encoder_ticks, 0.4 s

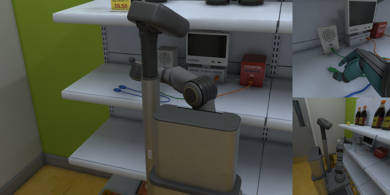R joints -60 5 3 93 -60 62 146, 413 363 43, 54 54 -64, 71 -71 0, 14, tips 12 21 104, 13 57 105, 6 37 62. Torso joints 299. Base. Camera -854 -177 593, 83 37 -42, 39 -92 -4
1363,2110,2077,3107,1371,2751,3711,14,12,21,104,13,57,105,6,37,62,299,0,0,2048

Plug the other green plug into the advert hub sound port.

1386,2183,2060,3069,1356,2703,3726,12,13,23,104,13,54,105,5,37,63,299,0,0,2048
